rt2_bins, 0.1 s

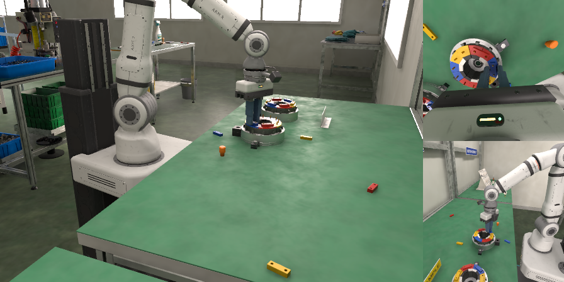R 395 153 70, 0 0 -100, -34 -94 0, 18. Base. Camera 848 -796 389, -50 79 -35, 84 54 1

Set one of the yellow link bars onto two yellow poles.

0 129 126 134 128 128 128 214 128 128 128
